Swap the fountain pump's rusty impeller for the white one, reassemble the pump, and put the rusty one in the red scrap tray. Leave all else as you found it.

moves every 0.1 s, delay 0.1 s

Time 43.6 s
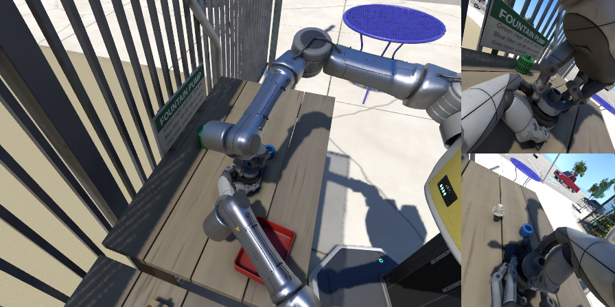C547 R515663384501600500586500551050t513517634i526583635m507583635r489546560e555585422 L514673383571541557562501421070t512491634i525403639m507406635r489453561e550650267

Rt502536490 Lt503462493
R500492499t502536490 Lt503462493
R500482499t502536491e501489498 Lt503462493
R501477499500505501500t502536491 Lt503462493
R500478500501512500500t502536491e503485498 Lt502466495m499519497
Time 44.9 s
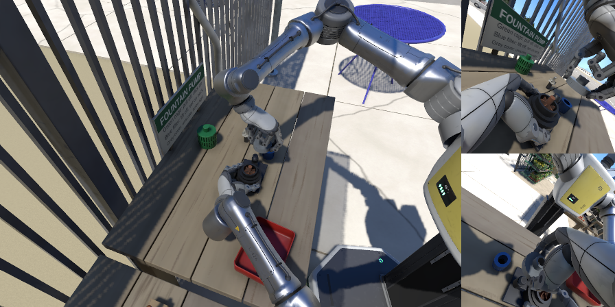C547 R527650402500600500587500451050t513517634i526583635m507583635r489546560e576572448 L513673383572541557562500422076t511494634i525401638m507403635r489453561e550650267

R533500541499547500500t502536491e566496542 L500492497499500501500t498512499i500491498m500492500r500503508
R533499540499546500500t502536491e569496535 L498482496498500503500t499507500i500490498r500502506
R528500535500546500500t502536491e567497527 L496477496498500504500i501491498r500502506
R522500527500546500500t502536491e562499519 L495476495497500504500t500499501
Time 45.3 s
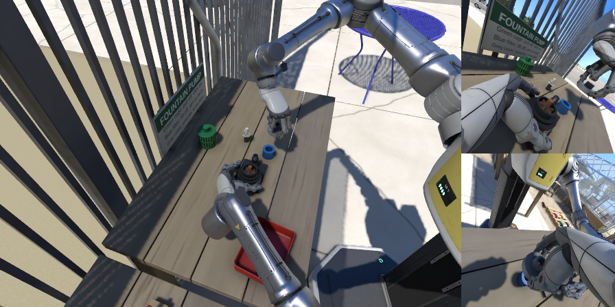C547 R540650420500600500534500406050t513517634i526583635m507583635r489546560e605568467 L513669382571543556562500422096t509506633i525393636m507394635r489456568e548648265

R518503521500546500500t502536491 L495476495497500503500
R516507519500547500500t502536491 L495476495497500503500t500499500
R513513516500545500500t502536491m500484496 L496478495498500504500i500498499
R511520512500542500500t502536491 L497479496498500504500
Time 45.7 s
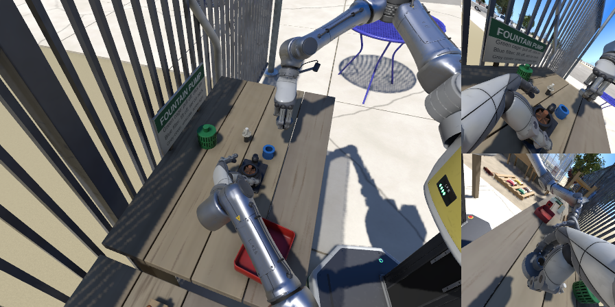C547 R548652431500600500464501407050t513517634i526583635m507583635r489546560e633569475 L510659381568549554562499422097t509505634i526390636m507394635r489456571e545641263

R507521506500536501500t502536491 L497485497i500497499
R503518501501529501500t502536490 L499493498
R501512498501518501500t502536490
R501505497500507501500t502536490
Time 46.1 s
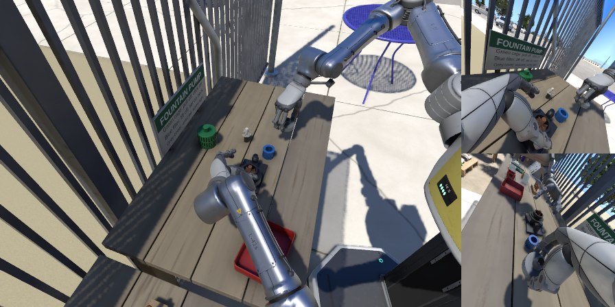C547 R551661435501600500420501440050t513517634i527583635m507583636r489546560e645572476 L509653380566553553562500422096t510505634i526391636m507394635r489456571e543636262

Rt502536490 Li500499500
R501500499501500501500t502536490
Rt502536490 Li500501500
R501499499t502536490 Li500502500
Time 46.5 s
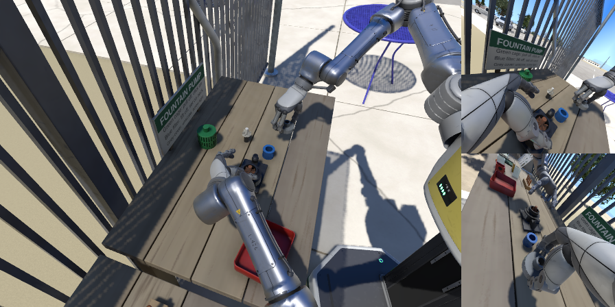C547 R551662435500600500416500446050t513517634i527583635m507583636r489546560e646572476 L509654380567553553562500422097t510505634i526389635m507394635r489456571e543637262

Rt502536490 Li500502500
Rt502536490 Li500502500
Rt502536490
R501498498t502536490
Rt502536490
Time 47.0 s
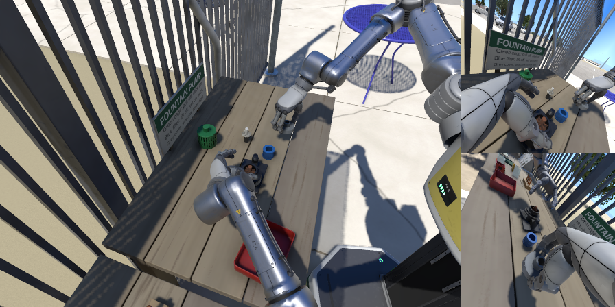C547 R551662435500600500416500446050t513517634i527583635m507583636r489546560e646572476 L509654380567553553562500422095t510505634i525393636m507394635r489456571e543637262

Rt502536490
Rt502536490
Rt502536490
Rt502536490
Rt502536490 Li499499500m499506499
Rt502536490 Lt500502500i496497500m498530492
Rt502536491 Lt499504500i493496499m498552470
Rt503536491 Lt499505500i492497499m500547452
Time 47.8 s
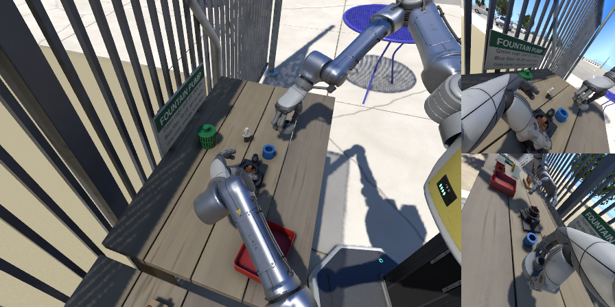C547 R551662434500600500416500446050t513517634i527583635m507583636r489546560e646572476 L509654380567553553562500422090t509505634i524391636m506406633r489456571e543637262

Rt503536490i497480495 Li497498499m499524458
Rt503536490 Lm500506479
Rt503536491 Li498499500m501501492
Rt503536491 Li498500500
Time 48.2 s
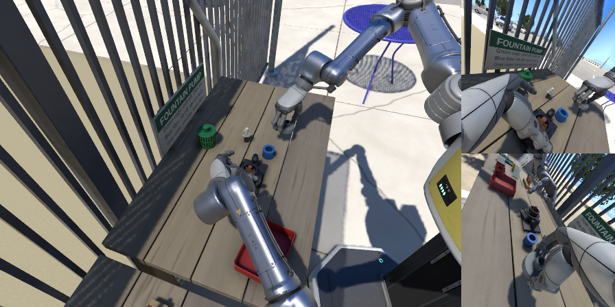C547 R551662434500600500416500446050t513517634i526583635m507583636r489546560e646572476 L509654380567553553562500422073t509509633i518388634m506452583r489456571e543637262

Rt503536491
Rt503536491 L502500500t501493501i500503501
Rt503536491 L503502500t502490501i500506501
Rt503536491 L504503501t502489501i500509501
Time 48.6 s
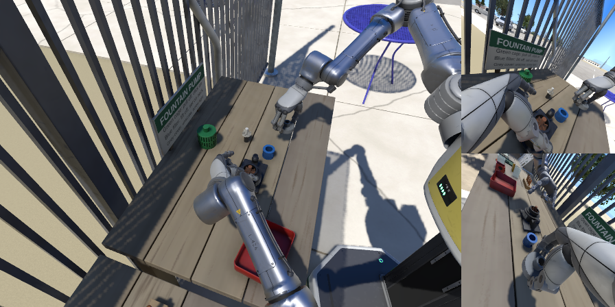C547 R551662434500600500416500446050t513516634i526583635m507583636r489546560e646572476 L509654380567553553562500422071t509508633i516389635m506453580r489456571e543637262

Rt503536491 L504503501t502490500i500509500
Rt503536491 L504503501t502490500i500509500
Rt503536491 L503503501t502489500i500510500
Rt503536491 L503504502t502489500i500510500
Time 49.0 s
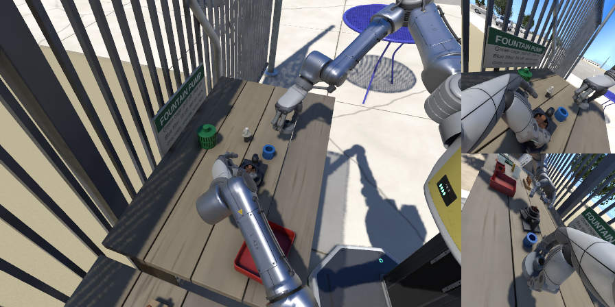C547 R551662434500600500416500446050t513516634i526583635m507583636r489546560e646572476 L510656381567552553562500422050t511494634i516401636m506453580r489456571e544638262

Rt503536491 L504504501t502489500i500511500
Rt503536491 L504503501t502491500i500510500
Rt503536491 L503502501t502492500i500511500
Rt503536491 L502502500t501493500i500511499
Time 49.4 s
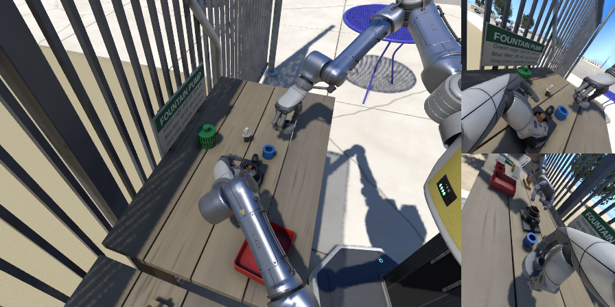C547 R551662434500600500416500446050t513516634i526583635m507583636r489546560e646572476 L511658382567553553562500422030t514480634i516415636m506453580r489456571e544639263

Rt503536491 L502502500t501493500i500511499
Rt503536491 L503501500t501493500i500505500
Rt503536491 L503501500t500498500i499503500
Rt503536491 L503501500t500498500i499502500
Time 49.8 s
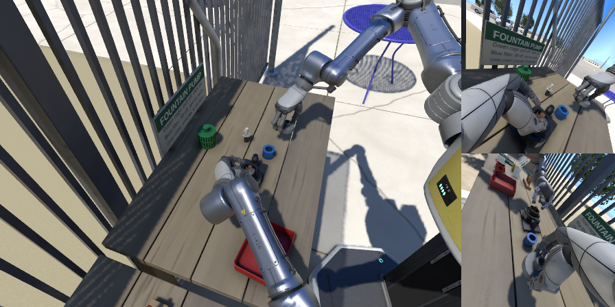C547 R551662434500600500416500446050t513516634i526583635m507583636r489546560e646572476 L512659383567553553562500422015t515471634i517427635m507453580r489456571e544640263

Rt503536491 L503502500t500498499i500504499
Rt503536491m499484496 L502502500t500500501i500501500
Rt503536491 L502501500t499500500
Rt503536491 L503501500t500496499i501504499m500500499r500500499
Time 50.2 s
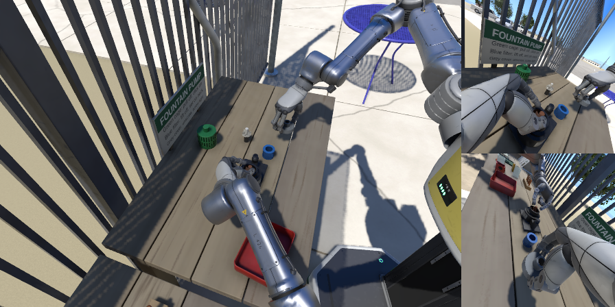C547 R551662434500600500416500446050t513516634i526583635m507583636r489546560e646572476 L512660383567553553562500422012t515469634i516430635m507453580r489456571e545641264

Rt503536491 L503501500t500499500i500500501m500500501r500500501
Rt503536491 L502501500t500496499i500503499m500500499r500500499
Rt503536491 L502501500t501492498i501507498m500500497r500500497
Rt503536491 L502501500t500499500i500502500m500500501r500500501
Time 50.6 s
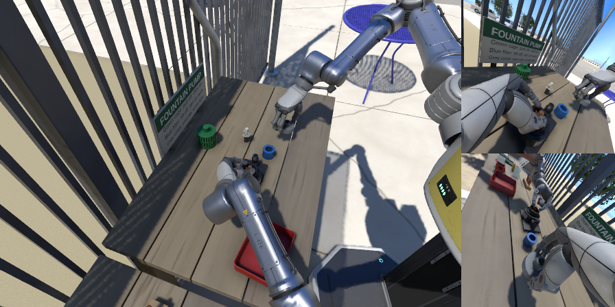C547 R551662434500600500416500446050t513516634i526583635m507583636r489546560e646572476 L513661384567552553562500422009t516468634i517431635m507453580r489456571e545641264

Rt503536491 L503501500t500500501i500500501m500500502r500500502
Rt503536491 L502501499i500500501
Rt503536491 Lt500498501i500503501
Rt503536491 L501499499t501497500i500504500
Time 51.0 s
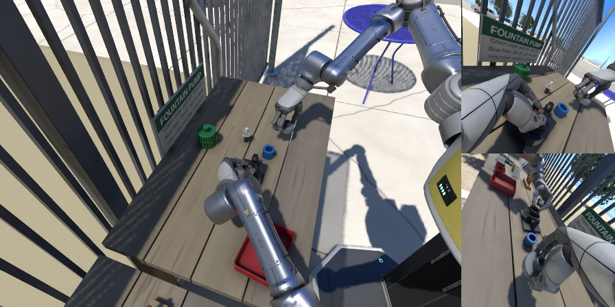C547 R551662434500600500416500446050t513516634i526583635m507583636r489546560e646572476 L513662384567552553562500422005t516465634i517433635m507453580r489456571e545642264

Rt503536491 Lt501496500i500505500
Rt503536491 Lt501496500i501506500
Rt503536491 Lt500498499i500503499
Rt503536491 Lt501493498i501507497m500500498r500500498
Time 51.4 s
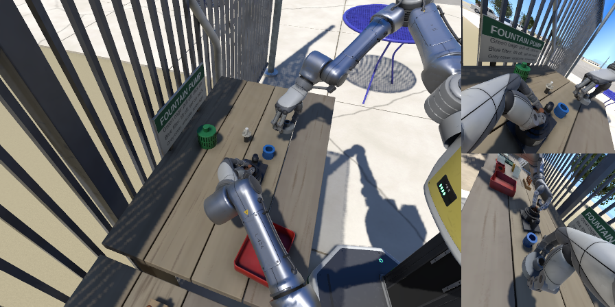C547 R551662434500600500416500446050t513516634i526583635m507583636r489546560e646572476 L513662384567553553562500422001t516463635i517437636m507453580r489456572e545642264

Rt503536491 Lt501488496i501510496m500500496r500500497
Rt503536491 Lt501488496i502510496r500500497
Rt503536491 Lt501488496i502511496m500500497r500500497
Rt503536491 Lt501489496m500500497r500500497
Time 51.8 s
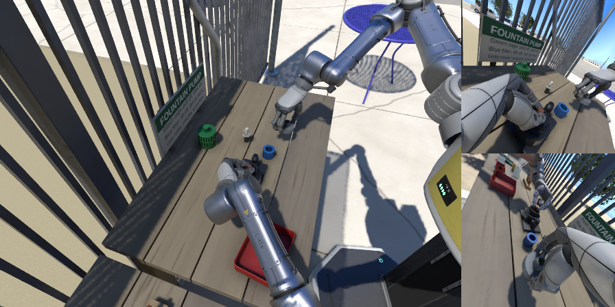C547 R551662434500600500416500446050t513516634i526583635m507583636r489546560e646572476 L513662384567553553562500422000t516462634i517438635m507453577r489456569e545642264

Rt503536491 Lt501489497m500500497r500500497
Rt503536491 L501497499t501489497m500500497r500500497
Rt503536491 L501487499t501489497m500500497r500499497
Rt503536491 L501475499t501489497m500500497r500499497e493484499
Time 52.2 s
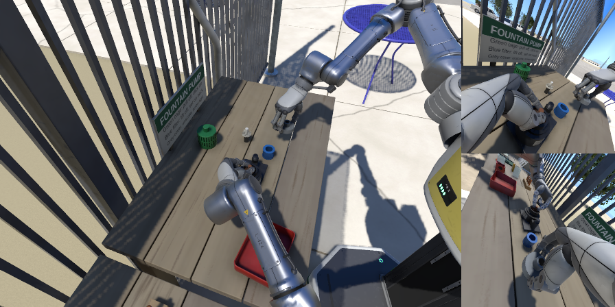C547 R551662434500600500416500446050t513516634i526583635m507583636r489546560e646572476 L513662384567553553562500422000t517462634i517438635m507453574r489456565e545642264

Rt503536491 L501468499t501489497m500500497r500499497
Rt503536491 L501467497t501489496m500500497r500499498
Rt503536491 L502466487500501500500t501489496m500499497
Rt503536491 L504469475500503500500t501489496r500499499
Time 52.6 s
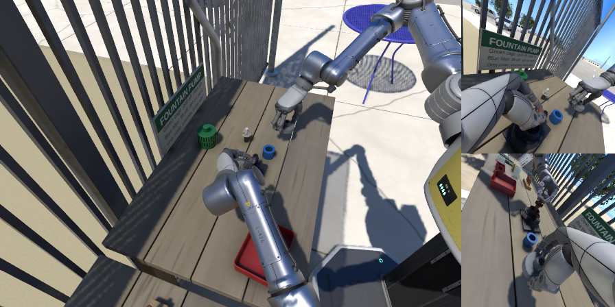C547 R551662434500600500416500446050t513516634i526583635m507583636r489546560e646572476 L513650384566553553562500422000t517462634i517438635m507452570r489455561e542635262

Rt503536491 L506482461500504500500t501489497
Rt502536491 L507495451500505500500t501489497
Rt502536491 L507501447500505500500t501489497
Rt502536491 L507503447500505499500t501489497
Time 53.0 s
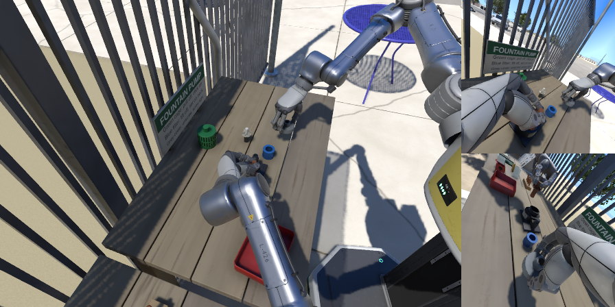C547 R551662434500600500416500446050t513516634i526583635m507583636r489546560e646572476 L516642369568553550559500419001t517462634i517438635m507451568r489454560e543632249

Rt502536491 L507503447500506499500t501489497e511503465
Rt502536491 L507503448500506500500t501489496e512501466
Rt502536491 L507503447500506500500t501489496e513502468
Rt502536491 L507503448500506499500t501489496e514502470
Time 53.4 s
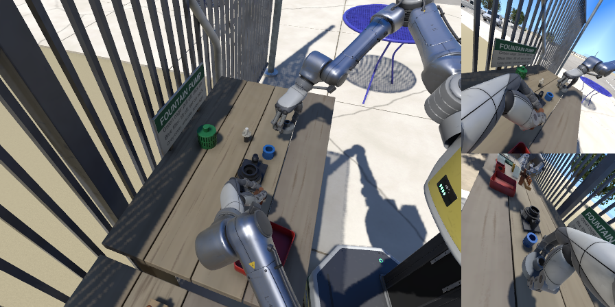C547 R551662434500600500416500446050t513516634i526583635m507583636r489546560e646572476 L519643346572553545553500415001t517462634i517438635m507451568r489454560e549634233

Rt502536491 L507505451500506499500t501489497e514502474
Rt502536491 L506508457500505500500t501489497
Rt502536491 L504514471t501489497
Rt502536491 L503519485500502499500t501489497
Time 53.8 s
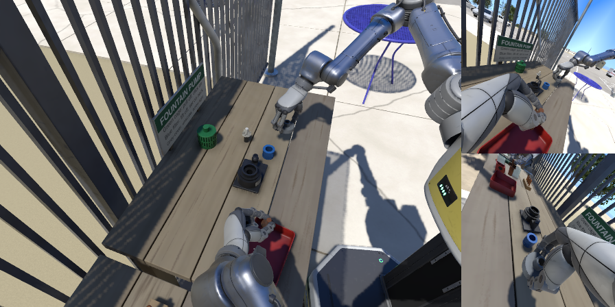C547 R551662434500600500416500446050t513516634i526583635m507583636r489546560e646572476 L522645327574553540548500412001t517462634i517438635m507451568r489454560e555635220

Rt502536491 L502514494t501489497
Rt502536491 Lt501489497
Rt502536491 Lt501489496
Rt502536491 Lt501489496
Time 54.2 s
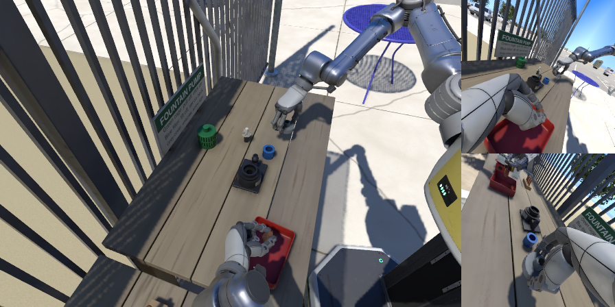C547 R551662434500600500416500446050t513516634i526583635m507583636r489546560e646572476 L522651321576553539546500411001t517462634i517438635m507451568r489454560e558638218

Rt502536490 L500501499t501489496
Rt502536490 L499511499t501489497
R501499499t502536491 L498521499t501489497
Rt502536491 L499524499t501489497
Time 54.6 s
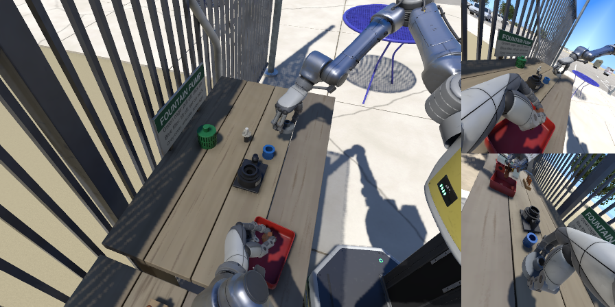C547 R551662434500600500416500446050t513516634i526583635m507583636r489546560e646572476 L522653321576553538545500411001t517462634i517438635m507451568r489454560e558638219

Rt502536491 L500521499t501489497
Rt502536490 L501516499t501489497
Rt502536490 L502511499t500491497i501508497
Rt502536490 L501505499t500497499i500503499
